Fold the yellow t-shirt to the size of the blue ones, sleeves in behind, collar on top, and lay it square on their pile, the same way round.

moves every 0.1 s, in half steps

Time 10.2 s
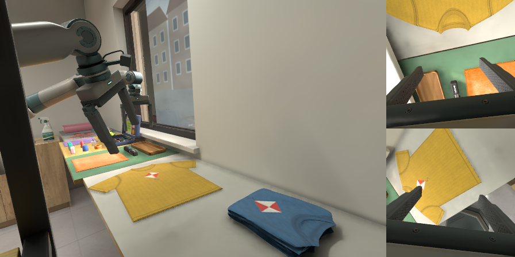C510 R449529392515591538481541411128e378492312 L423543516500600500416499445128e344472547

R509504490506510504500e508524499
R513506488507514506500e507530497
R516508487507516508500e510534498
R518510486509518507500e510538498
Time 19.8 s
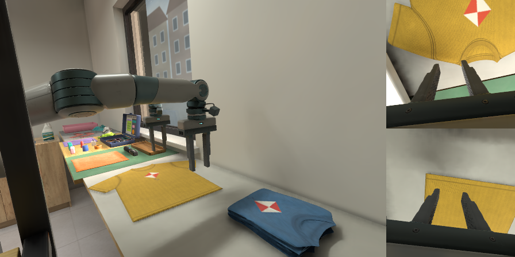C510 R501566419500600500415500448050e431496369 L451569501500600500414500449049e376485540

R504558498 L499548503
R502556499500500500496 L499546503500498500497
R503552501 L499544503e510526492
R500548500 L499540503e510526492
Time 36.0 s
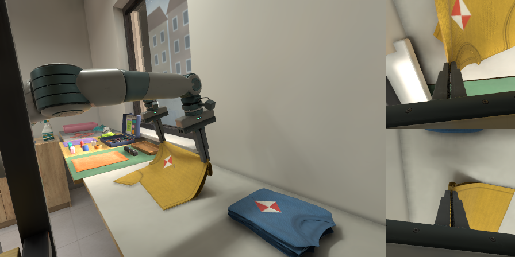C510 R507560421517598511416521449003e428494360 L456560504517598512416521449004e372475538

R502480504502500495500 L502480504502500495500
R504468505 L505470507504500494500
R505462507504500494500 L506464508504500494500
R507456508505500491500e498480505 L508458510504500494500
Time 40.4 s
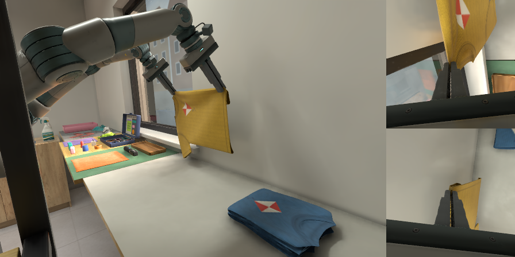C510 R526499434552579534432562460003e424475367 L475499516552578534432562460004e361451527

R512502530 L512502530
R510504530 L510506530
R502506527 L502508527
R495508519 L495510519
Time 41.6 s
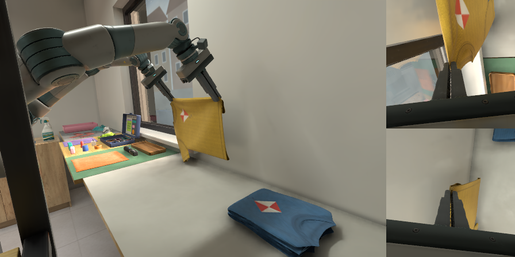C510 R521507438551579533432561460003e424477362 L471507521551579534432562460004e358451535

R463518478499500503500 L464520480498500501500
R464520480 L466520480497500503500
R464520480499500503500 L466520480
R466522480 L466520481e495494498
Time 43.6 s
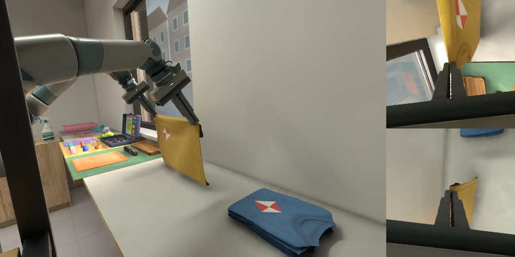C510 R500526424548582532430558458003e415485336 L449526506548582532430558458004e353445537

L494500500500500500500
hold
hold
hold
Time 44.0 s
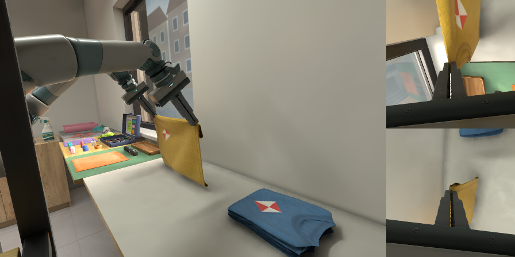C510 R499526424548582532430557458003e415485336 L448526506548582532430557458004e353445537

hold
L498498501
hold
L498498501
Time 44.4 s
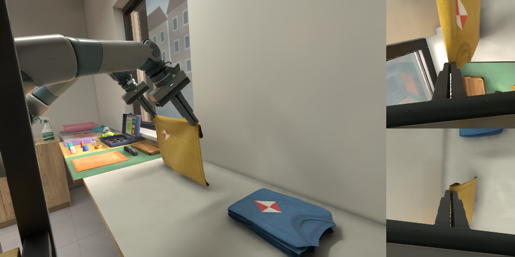C510 R499526423548582532430557458003e415485336 L449526506548582532430558458004e353446537

hold
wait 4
R498496501 L498498501
R503496497 L503498497 B498503500
R508496494 L510498494 B496506500
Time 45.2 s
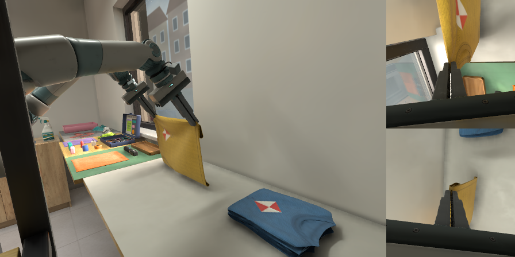C510 R499527423548582532430557458003e414485336 L449526506548582532430557458004e353446537

R513496490 L514496492 B494508500
R519494488 L517496489 B493509500
R524498484 L524496484 B492511500
R527498482 L527498482 B492511500
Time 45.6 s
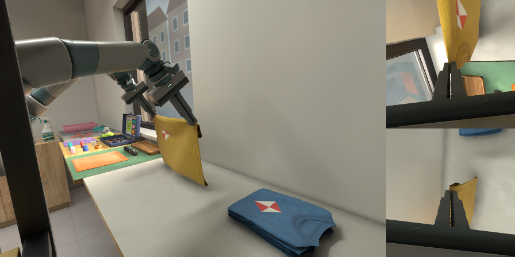C510 R498526424548582532430557458003e411486339 L448526507548582532430557458004e351447537

R526498485 L528498484 B493511500
R524496486 L524500486 B494509500
R521498489 L519498488 B495508500
R514496492 L513498490 B496505500
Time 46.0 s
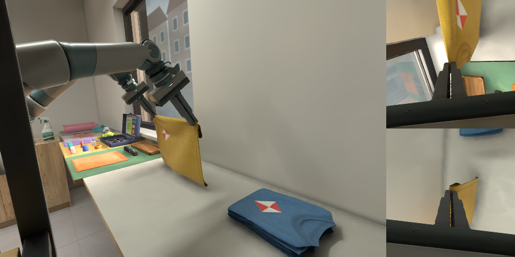C510 R499526424548582532430557458003e407486343 L448526507548582532430557458004e350449536

R507498495
hold
hold
hold
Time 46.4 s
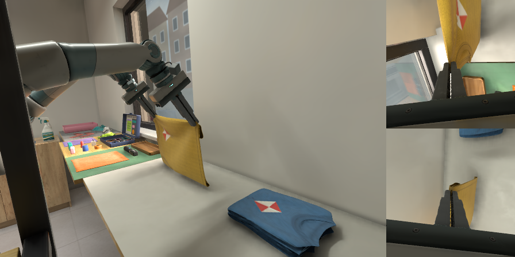C510 R500527423548582532430557458003e407487343 L449526506548582532430558458004e351450535

hold
R494494502
hold
hold
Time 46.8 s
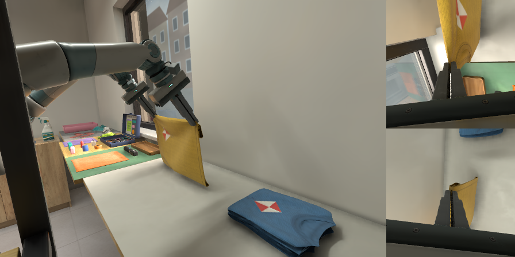C510 R499526423548582532430557458003e407486343 L449526506548582532430558458004e351450536

hold
hold
R490502497 L490502497
R482506494 L482508494
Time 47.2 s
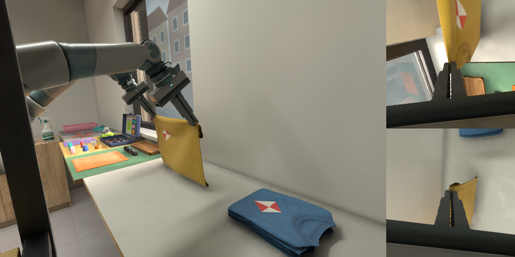C510 R499526423548582532430557458003e407487343 L449526506548582532430557458004e351450536

R476512488498500501500 L476512488498500501500
R474514485 L475514486
R472516484499500503500 L472518484499500503500
R472518484499500503500 L472520484499500503500
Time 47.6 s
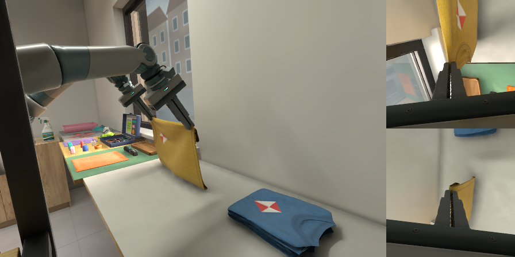C510 R495530421547582531429557458003e405488340 L445529503547582531429557458004e350449536

R469522482499500503500 L469522482499500503500
R466524481497500503500 L466522481497500503500
R464524480 L464526480
R463526478497500503500 L464526480497500503500
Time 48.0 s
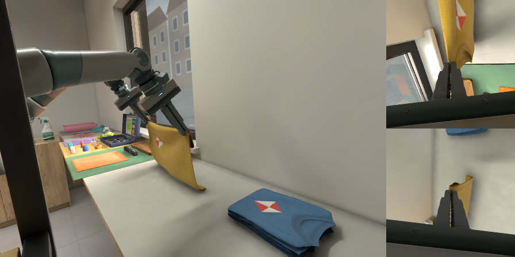C510 R491533418546583530429555457003e403490335 L440533500546583530428555457004e350449536

R463528478 L463530478
R462530477497500503500 L462530477497500503500
R460532477 L460534475497500503500
R459532478498500505500 L460534475497500503500
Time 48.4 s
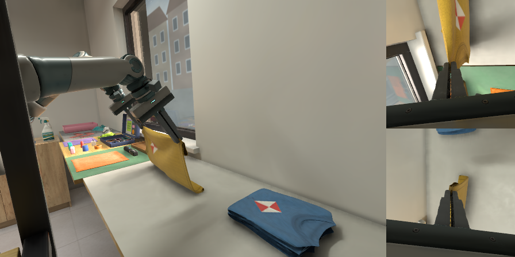C510 R484539414545585529428553456003e400493330 L434539496545585529427553456004e350449535

R458534476 L458536476497498503500e507502486
R460536475498500505500 L458538476497498503500
R459538474 L458538476498500505500
R457540474497498503500 L457540474
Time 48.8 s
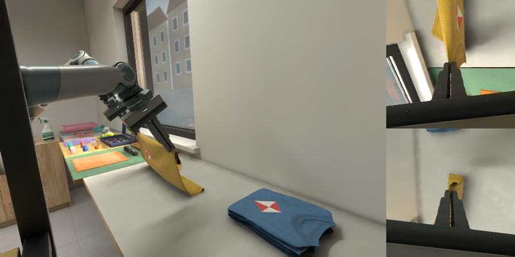C510 R478546409543586528426551456003e396497325 L427546492543586528426551455004e351449533

R457540474e478518472 L457542474497500503500
R458540476497500503500e479516474 L457542474497500503500
R460540475e479516476 L460542475
R458542476497500503500 L460544475497500503500
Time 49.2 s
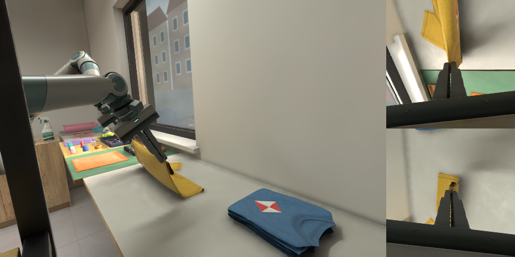C510 R471553405542587527426550455003e392500320 L421553488541587527426549455004e352450531

R460544475 L460544475
R460544475497500503500 L460544477497500503500
R462544477 L461544479
R463544478499500503500 L463544478499500503500
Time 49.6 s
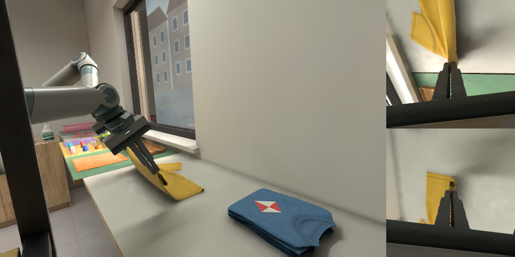C510 R465561401540588526425548455003e388504316 L415561484540588526425548454004e355452529

R466544480499500503500 L464544480499500503500e517516473
R466542480 L466544480
R468542481 L466544481
R469540482 L469542482
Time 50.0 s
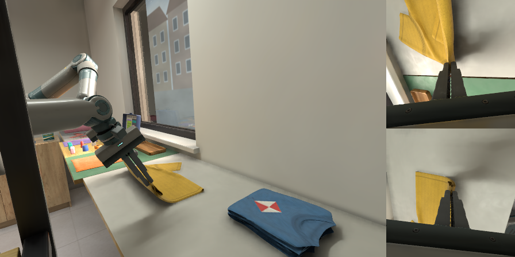C510 R460568398539588526424547454003e384507312 L409568480539588526424547454004e357454525

R470540484 L472542484
R472538485 L472540485
R475538486 L475540486
R478538488 L475538486
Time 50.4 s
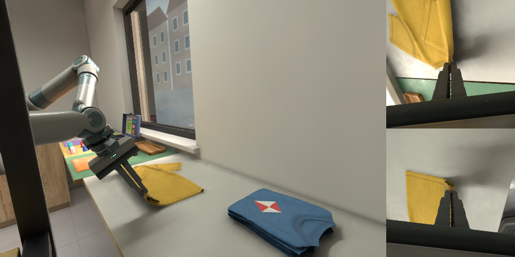C510 R456575395539588526425547454003e380511309 L405575478539588526424547454004e360458521

R478536488 L478536488
R480534489 L480534489e521532493
R481530491 L483532490e524540501
R484528492 L484530493e524544505
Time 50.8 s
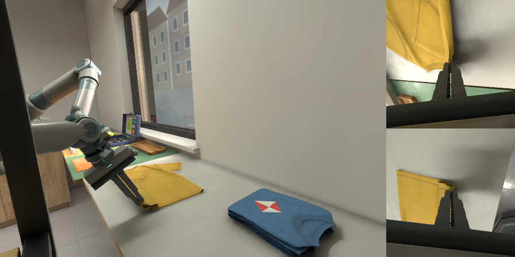C510 R453581393539588526425547454003e378513307 L403581476539588526424547454004e363463519

R486526493 L486526493e520538502
R487524495 L487524495e516528496
L490516496e510518494
R493506499
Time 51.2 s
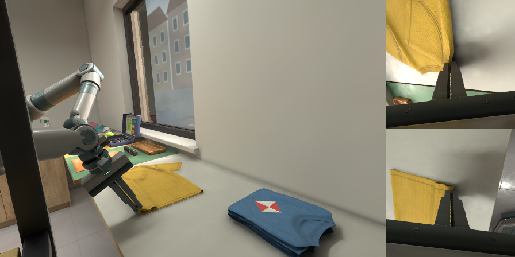C510 R452585392539588526424547454003e376514306 L401585475539588526424547454004e366467519

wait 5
R498498501
hold
hold
R502496504500500500511 L501496502500500500510
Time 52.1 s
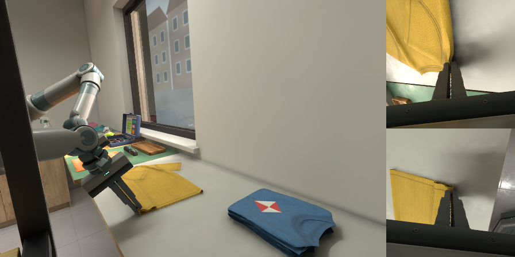C510 R452585392539588526424547454003e376514306 L401585475539588526424547454007e366468519

R504494505500500500523 L504494505500500500522
R507492508 L507492506
R509490507 L507492508
hold
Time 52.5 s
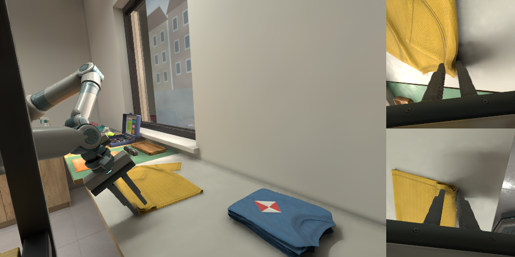C510 R453584393539588526424547454026e378513307 L402584476539589526424547454026e366467520

hold
R496490500 L496490500
R490482497 L492482497
R487470495 L487472495
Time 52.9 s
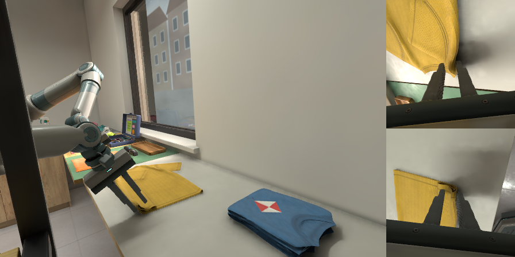C510 R453583393539588526424547454026e378513307 L402583475539589526424546454026e365466521

R485460491 L484462493
R484450492 L484452492
R481442491 L483442490
R484436492 L485436491
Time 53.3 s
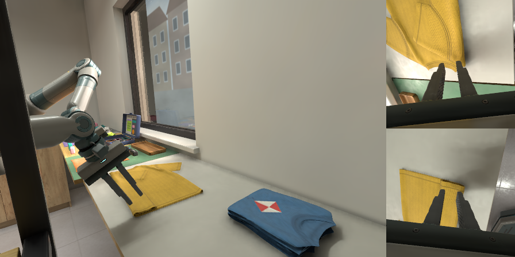C510 R450575391539588526424547454026e375513305 L400575474539588526424547454026e363462521

R487434495 L487438495e473460502
R492452497 L490454497
L494474500
hold
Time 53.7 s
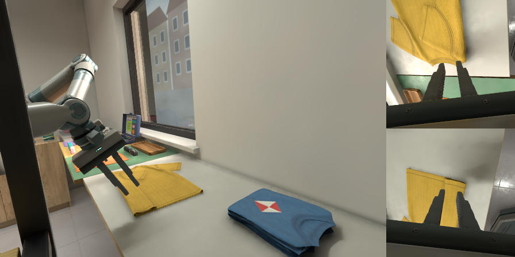C510 R449568391539588526424547454026e373513304 L399568473539588526424547454026e359456522

hold
L498498501
hold
R500494504498500501500 L502494499500500500503
R505488507497500503500 L508490499499500503500
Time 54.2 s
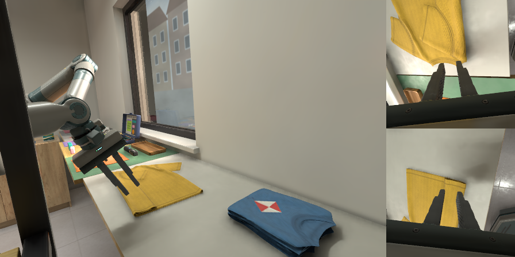C510 R450568391539588526424547454026e374513305 L399568473539589526424547454029e359456522

R511482511496500506505 L519484499495500504503
R514478514496500506500e531476524 L525478498494500507500
R518474517495500509507e537468528 L532474498493500509504
R523470519493500509500 L536470498493500509500
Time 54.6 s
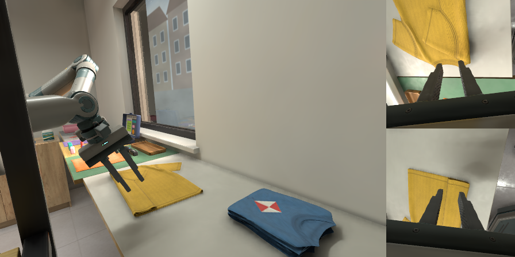C510 R452566392536590524423544453035e378509308 L402565473536590524423543453036e358456525

R525470520491500510505 L542470498492500512505
R529472523492500512500 L548472500492500512500
R534472525492500512500 L553474502492500512500
R537474528492500512500 L556476505491500510500
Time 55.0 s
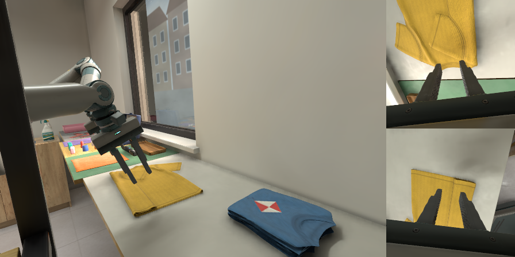C510 R457561396529594520420535452040e387503315 L411560472529594520420535451041e359459529

R541476531491500510503 L559478508492500507500
R542478533491500510500 L563478511494500507500
R542478535491500510500 L565480512494500507504
R544478534491500510500 L566480514495500509500
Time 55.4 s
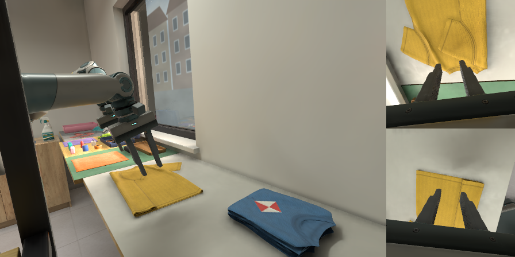C510 R464558400524596516418528450043e396498325 L420557473524596516418529450041e362464531

R543480536494500511503 L566482514495500509504
R545482536493500509500 L567484516494500507500
R543484536493500509500e546472574 L566486518494500507500
R542486535493500509500 L562488520494500507500
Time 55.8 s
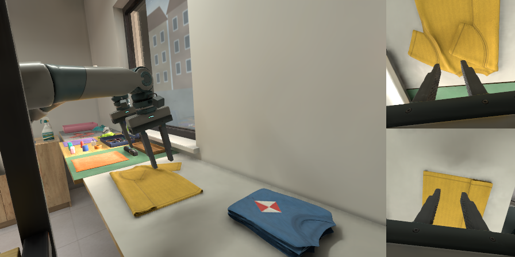C510 R473555406516598511416520449046e404493336 L433555476518597513417522449047e365470530

R540486535493500509500 L560488521494500507500
R537490532493500509500 L556490520494500507500
R534492529494500507503 L553492519495500504503
R531494528494500507500 L547494520497500503500
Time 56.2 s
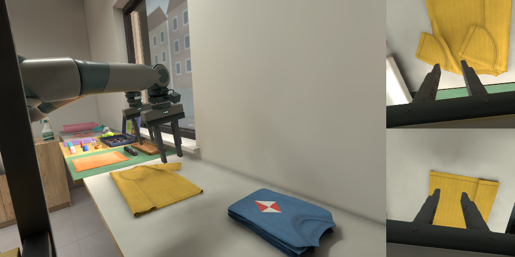C510 R480553412510599508415513448049e410490348 L443553479514599509416517448049e368476527

R527494524495500504500 L542496517497500503500
R524496522495500504500 L535498516497500503500
R518496517 L525498514
L512498508
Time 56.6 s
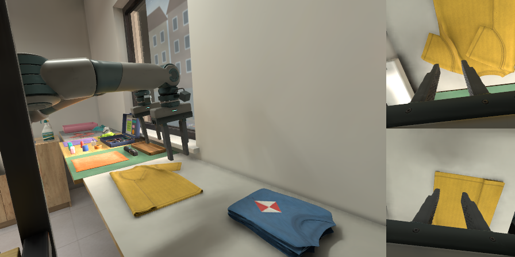C510 R484553415507600505415509448049e414490356 L450553481511599508416514448050e371480524

hold
hold
hold
hold
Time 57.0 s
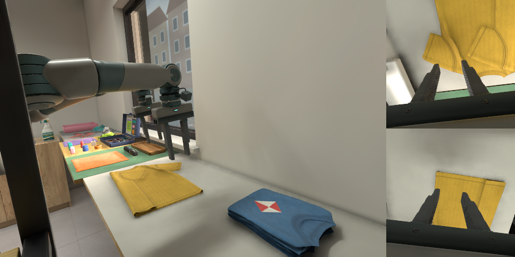C510 R485553416508600505415509448049e415489357 L451553482512599508416514448050e371481523

R497498503 L497498503
R496498510 L495498509 B501499498
R494496522500498500500 L489498520500498500500 B501498495
R493496535500496500500 L484498530500496500500 B502497491
R491498547500494500500 L476498542500494500500e488488535 B503496488
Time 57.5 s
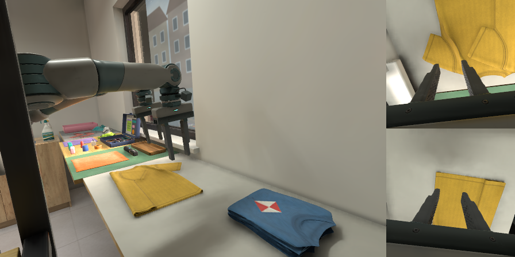C510 R485553415507600505415509448049e415489356 L451553481512599508415514449050e372480524

R489498563500492500500 L473498554500492500500 B505494484
R487498574500492500500 L466498564500490500500 B505493482
R487498583500490500500e518492560 L464498571500490500500 B506493480
R484498589500490500500 L458498578500490500500 B506493479
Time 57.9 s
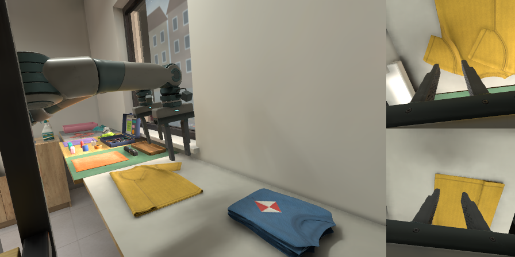C510 R485553414507600505415509449049e416489355 L452553480512599508415514449050e376476527

R483494596500488500500 L457496580500488500500 B506492478
R483496596500488500500 L457498580498488501500 B505492479
R483496591500488500500 L460496577501488502500 B505492479
R486498586500490500500 L461498574501490502500 B505493480
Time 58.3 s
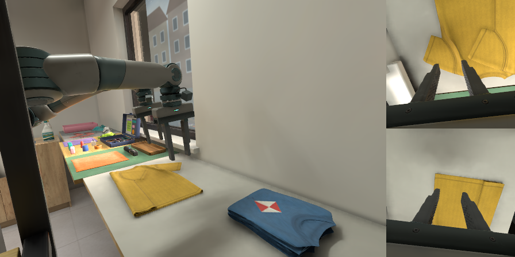C510 R485553414507600504415508449049e417487354 L452553480512599507415514449050e380473532

R487498579502490499500 L465498568501490502500 B505494483
R488498570502492499500 L469500560500492500500 B505495486
R489498558 L473498550498494501500 B504496488
R491498542500496500500 L480498534500496500500 B502497492
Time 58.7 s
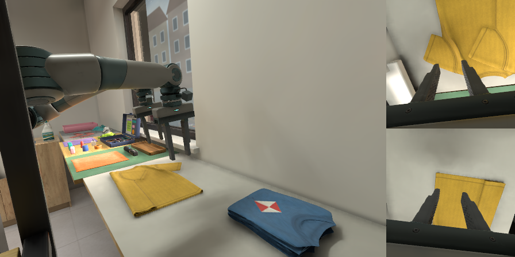C510 R485553415507600505415509448049e418487353 L452553481512599508415514449050e383472535

R493498525 L487496521 B501499496
L491496510500498500500
R496496506
hold
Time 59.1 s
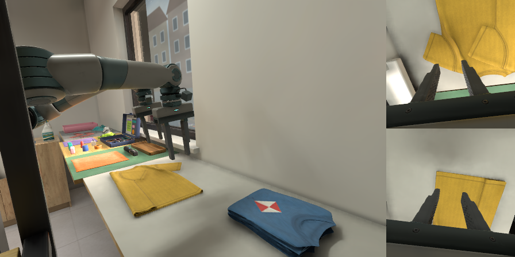C510 R485553416507600505415508448049e418487354 L451553482512599508416514448050e383471537

hold
hold
R502502504 L505500507
R507508506 L514504514498500501500
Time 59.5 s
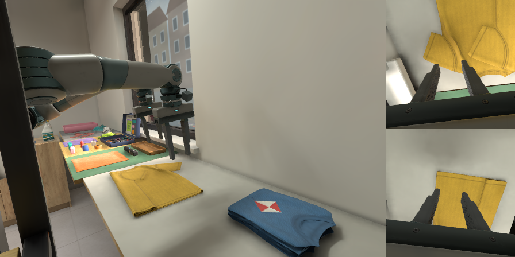C510 R485553417507600505415509448049e418487355 L451553483512599508416514448050e383472537

R512514508498500501500 L524510522499500503500
R517518510499500503497 L530514526497500503497
R520522511497500503500 L536518529497500503500
R521526513 L539520532497500503500
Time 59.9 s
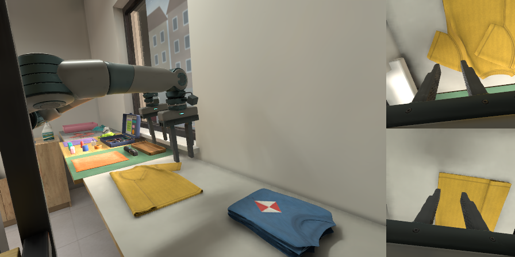C510 R488556418505600504415507448046e420489359 L456555486510599506415511448047e385476537

R521528513496498502500 L539524532497500503500
R522532511496498502497 L540528533496498506497
R522536511 L539532532
R522538511497500503500 L538536530496498506500
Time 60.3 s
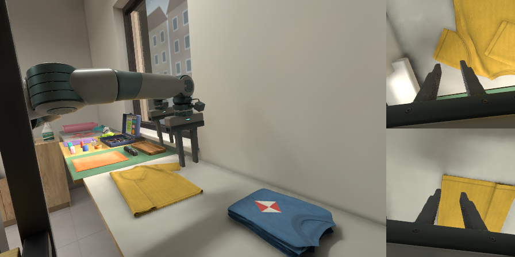C510 R492562420504600503415505447043e422493365 L463560491506600504416507447044e388482536

R517540510 L533540528496500506500
R514540507497498503497 L527542524496500506497
R509542505 L521546519
R506542504 L515546515497500503500
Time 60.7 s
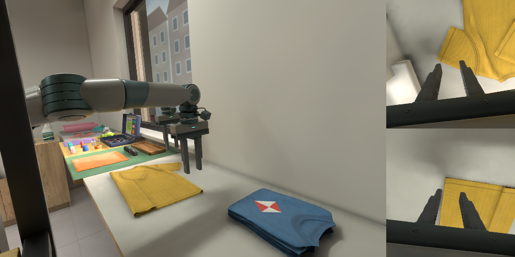C510 R495570421502600501416502446040e424498371 L469568496502600502415503447041e391490533

R505542502498500501500 L509548511
R503542503 L506548508
R503540503 L505550507498500501500
R501538502 L504550505498500501497
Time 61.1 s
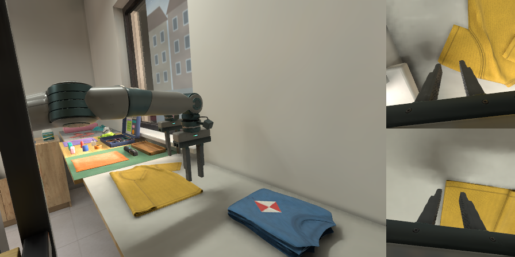C510 R497577422501600501416501446040e425502373 L471576497501600500415501447040e393496533

R500534500498500501500 L502548504
R498532501 L499544503
R498526501 L498538501
R496522502 L498532501500500500500
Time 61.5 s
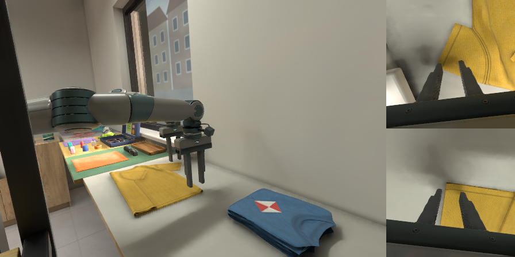C510 R497582421500600500416500446040e425506374 L471583497500600500415500447038e394501533

R497514499500500500500 L498520501
hold
hold
R496496502
hold
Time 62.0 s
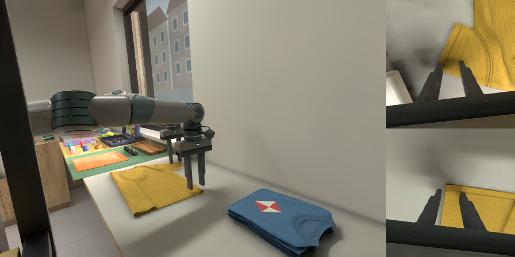C510 R497584421500600500416500446040e425507374 L471586497500600500415500447038e394502532

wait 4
R496498500
hold
hold
hold
R497506499 L496502502
R496520500 L496512502
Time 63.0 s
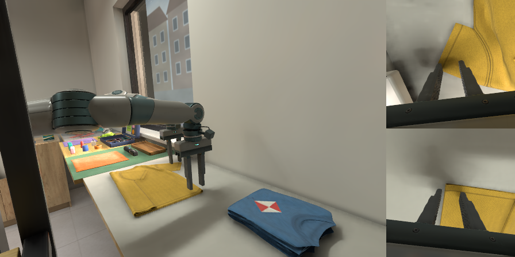C510 R497585421500600500416500446040e425507374 L471586497500600500415500447038e394502532

R496528500 L496516502
R496526500 L497516499
R498516501 L497510499
R498510501 L497508499
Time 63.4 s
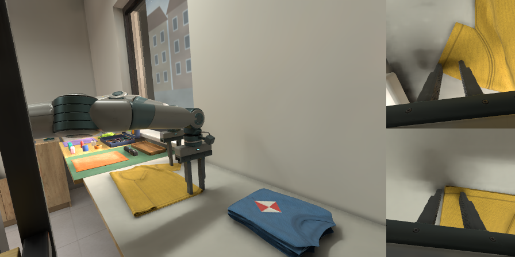C510 R497589421500600500416500447040e426509374 L471589497500600500415500447038e394504532

R496506502 L496506502
hold
hold
hold
R496504500500500500495 L496506500500500500495
